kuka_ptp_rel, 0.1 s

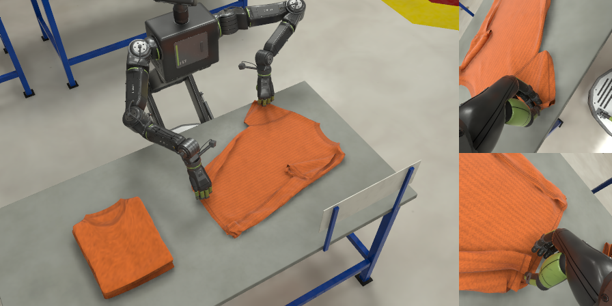R joints 68 31 -58 62 58 -80 19, 621 -244 34, -30 -2 -95, 95 9 -30, 41, tips 15 19 125, 21 75 125, 4 75 125, -12 76 122, -27 77 110. L joints 107 73 -125 140 -118 58 -132, 316 234 31, -24 11 -97, -87 41 26, 0, tips 15 -47 121, 22 -59 125, 4 -57 124, -13 -53 122, -27 -55 109. Torso joints 354. Base. Camera 1750 -748 1721, -56 32 -77, 50 86 -1

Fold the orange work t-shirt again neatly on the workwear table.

R: PTP_REL {A1 -0.24, A2 1.00, A3 0.43, A4 1.96, A5 0.08, A6 0.42, A7 -0.19}
R: GRIP(42.2)
